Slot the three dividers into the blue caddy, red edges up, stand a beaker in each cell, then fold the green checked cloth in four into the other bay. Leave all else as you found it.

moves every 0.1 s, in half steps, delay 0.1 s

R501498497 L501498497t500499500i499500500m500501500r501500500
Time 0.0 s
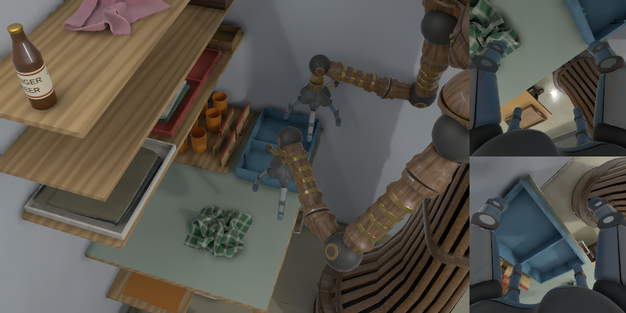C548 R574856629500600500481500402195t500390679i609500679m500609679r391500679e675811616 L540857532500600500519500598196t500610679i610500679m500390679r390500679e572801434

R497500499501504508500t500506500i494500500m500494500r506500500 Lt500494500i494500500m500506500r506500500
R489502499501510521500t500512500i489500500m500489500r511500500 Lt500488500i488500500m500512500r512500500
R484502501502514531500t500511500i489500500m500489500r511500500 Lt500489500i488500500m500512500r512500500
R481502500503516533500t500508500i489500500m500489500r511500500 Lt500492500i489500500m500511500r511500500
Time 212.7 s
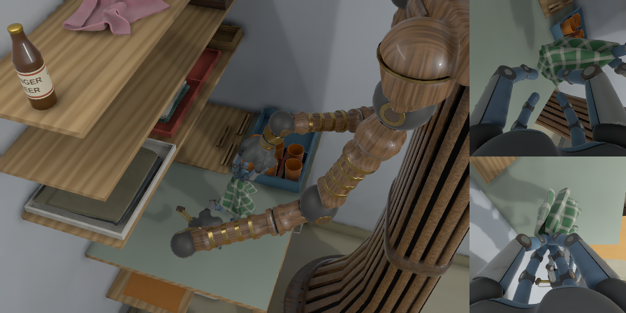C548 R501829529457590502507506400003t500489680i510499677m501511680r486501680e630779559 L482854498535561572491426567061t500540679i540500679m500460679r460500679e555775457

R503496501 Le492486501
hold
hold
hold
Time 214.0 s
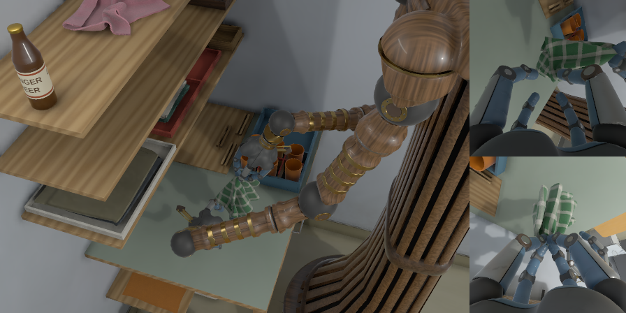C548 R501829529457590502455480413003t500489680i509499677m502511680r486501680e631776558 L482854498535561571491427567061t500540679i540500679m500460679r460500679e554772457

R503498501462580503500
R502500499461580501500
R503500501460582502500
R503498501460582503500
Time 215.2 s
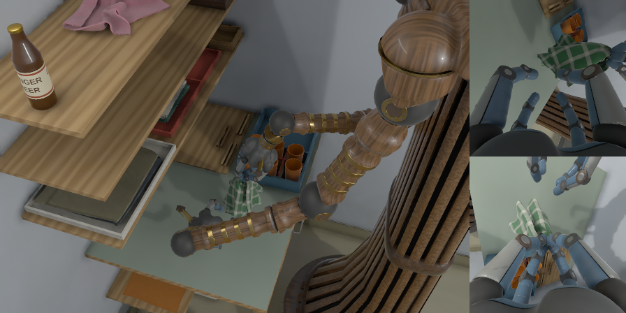C548 R501828529457590502451475584002t500489680i509499676m503511680r486502680e633776551 L482854498535561571491427567061t500540679i540500679m500460679r460500679e554772457

R503498501483536501500
hold
hold
hold
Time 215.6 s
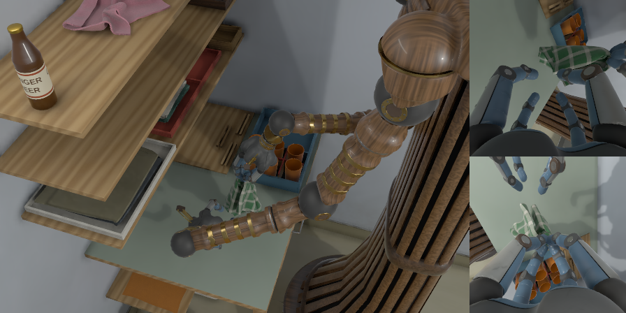C548 R501828529457590502478487597002t500489680i509499676m503511680r486502680e633776549 L482854498535561571491427567061t500540679i540500679m500460679r460500679e554772457

hold
hold
hold
R502500504
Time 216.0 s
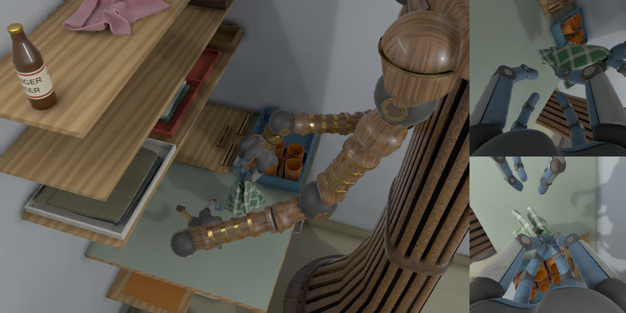C548 R501828529457590502477487596002t500489680i509499676m503511680r486502680e633776549 L482854498535561571491427567061t500540679i540500679m500460679r460500679e554772457

hold
R503498501
hold
hold
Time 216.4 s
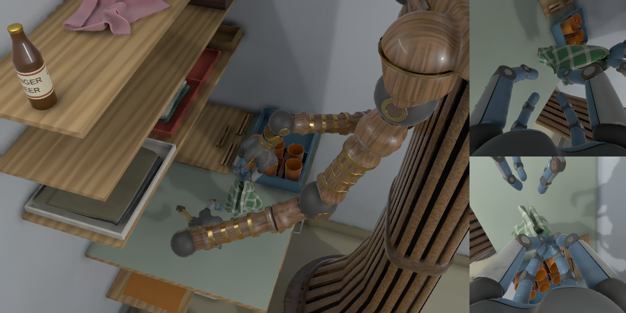C548 R501829529457590502477487596002t500489680i509499676m503511680r486502680e633776549 L482854498535561571491427567061t500540679i540500679m500460679r460500679e554772457

R503498501492518501500
R503498501484534502500
R503500501484532502500
R504500498489524500500m497466475
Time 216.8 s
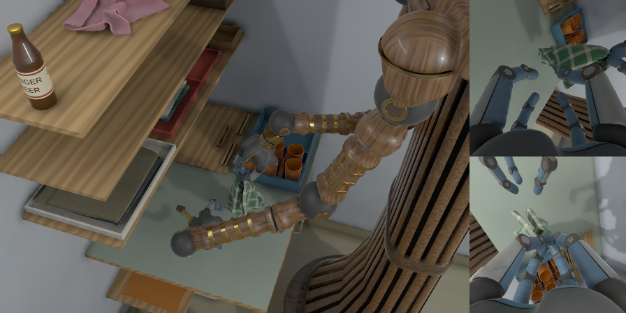C548 R501828529457590502490493599002t500489680i509499676m503511680r486502680e634776548 L482854498535561571491427567061t500540679i540500679m500460679r460500679e554772457

R504498498494512500500
R503498501498504501500
hold
hold
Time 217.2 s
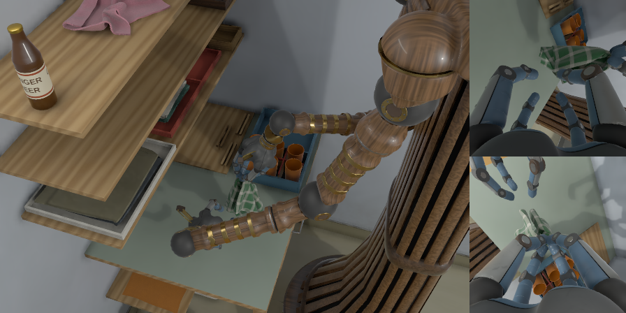C548 R501828529457590502501498600002t500489680i509499676m503510680r486502680e634775548 L482854498535561571491427567061t500540679i540500679m500460679r460500679e554772457

hold
hold
hold
hold
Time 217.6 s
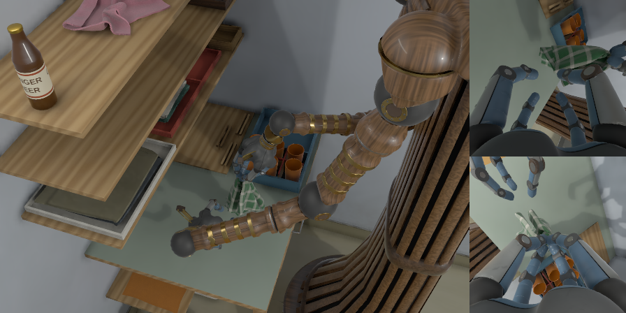C548 R501829529457590502501498600002t500489680i509499676m503511680r486502680e634775548 L482854498535561571491427567061t500540679i540500679m500460679r460500679e554772457

hold
hold
hold
hold
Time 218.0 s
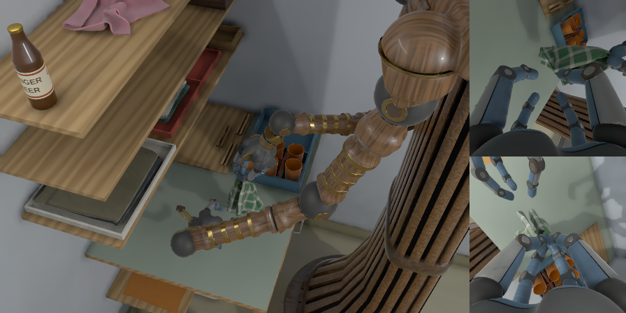C548 R501829529457590502501498600002t500489680i509499676m503511680r486502680e634775548 L482854498535561571491427567061t500540679i540500679m500460679r460500679e554772457

hold
hold
hold
hold
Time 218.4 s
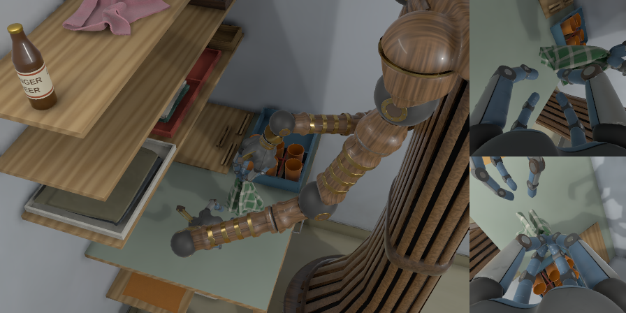C548 R501829529457590502501498600002t500489680i509499676m503511680r486502680e634775548 L482854498535561571491427567061t500540679i540500679m500460679r460500679e554772457

hold
hold
hold
hold
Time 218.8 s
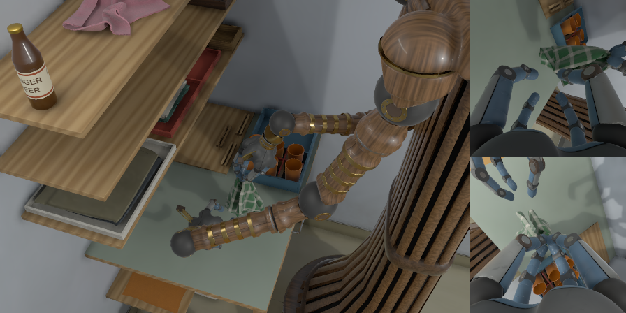C548 R501829529457590502501498600002t500489680i509499676m503511680r486502680e634775548 L482854498535561571491427567061t500540679i540500679m500460679r460500679e554772457

hold
hold
hold
hold
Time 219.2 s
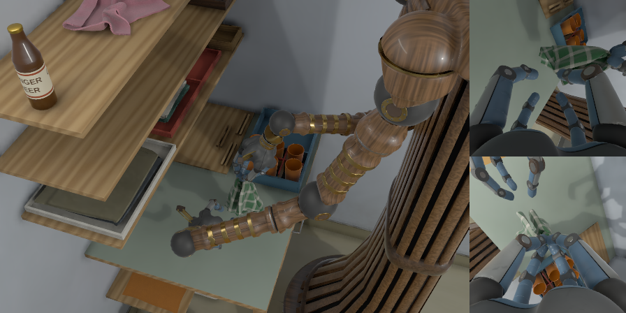C548 R501829529457590502501498600002t500489680i509499676m503511680r486502680e634775548 L482854498535561571491427567061t500540679i540500679m500460679r460500679e554772457

hold
hold
hold
hold
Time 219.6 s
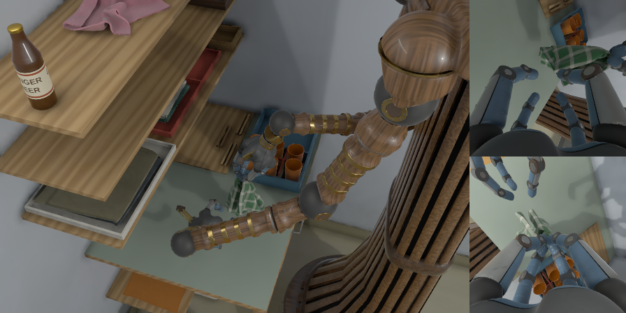C548 R501829529457590502501498600002t500489680i509499676m503511680r486502680e634775548 L482854498535561571491427567061t500540679i540500679m500460679r460500679e554772457

hold
hold
hold
hold
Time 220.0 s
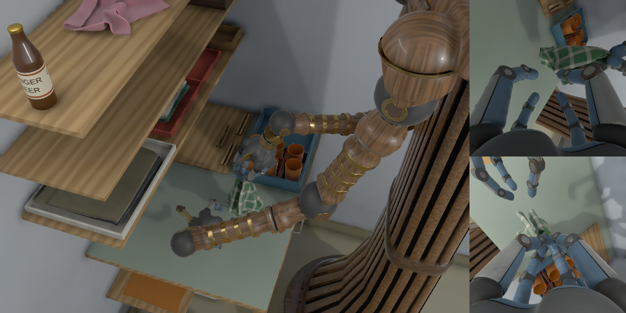C548 R501829529457590502501498600002t500489680i509499676m503511680r486502680e634775548 L482854498535561571491427567061t500540679i540500679m500460679r460500679e554772457

hold
L509492507495490489500t500505500i506500500m500495500r495500500
L519486514492482480500t500511500i511500500m500489500r490500500
L521484515490480476500t500511500i512500500m500489500r489500500
L521484515492478475500
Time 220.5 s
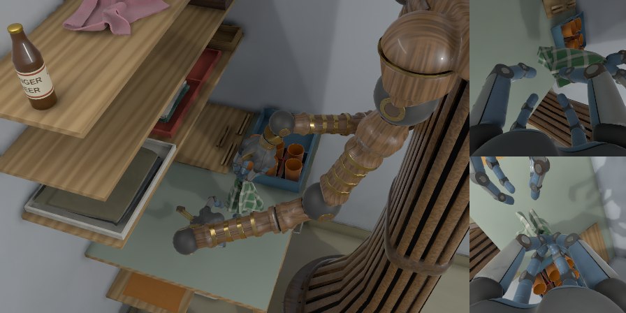C548 R501829529457590502501498600002t500489680i509499676m503511680r486502680e634775548 L484852500534561572477431569075t500547679i547500679m500453679r454500679e557773457

L520484516492478475500t500503500
L520484516492480475500
L520488518493482479500
L518492518494484481500
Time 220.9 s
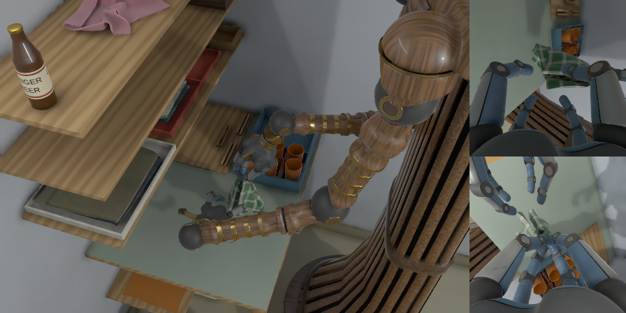C548 R501829529457590502501498600002t500489680i509499676m503511680r486502680e634775548 L488849503534560573454443568084t500552679i552500679m500448679r448500679e563774455

L518498518496488486500
L516504522497492493500
L516512522498496496500
L514516524
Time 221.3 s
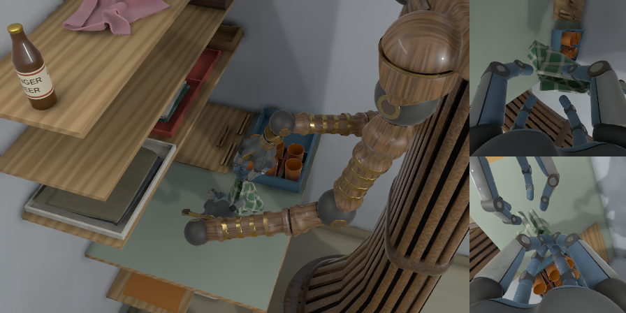C548 R501829529457590502501498600002t500489680i509499676m503511680r486502680e634775548 L491849507534559573444450566085t500552679i552500679m500448679r448500679e567775453

L512518523
L512518523
L512516523
L513514521
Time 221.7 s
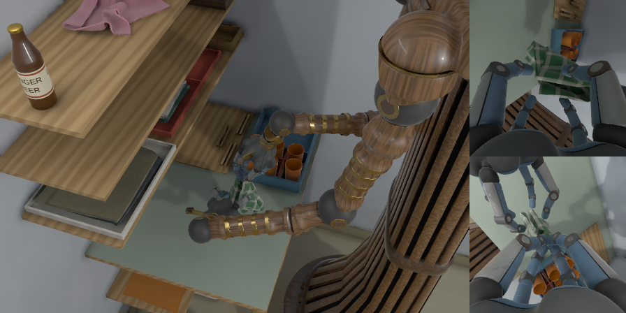C548 R501829529457590502501498600002t500489680i509499676m503511680r486502680e634775548 L494854513534559574444450566085t500552679i552500679m500448679r448500679e567775453

L509508511
hold
hold
hold
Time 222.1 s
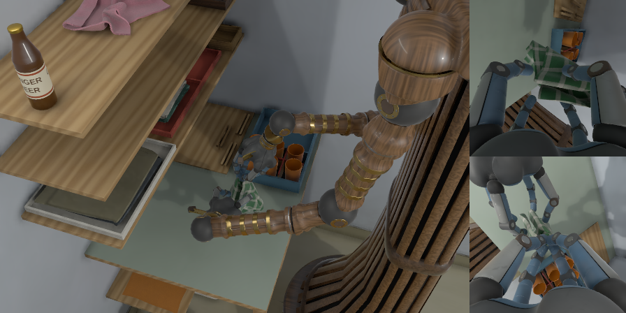C548 R501828529457590502501498600002t500489680i509499676m503511680r486502680e634775548 L495856515534559574444450566085t500552679i552500679m500448679r448500679e568775454

hold
hold
hold
L503498501
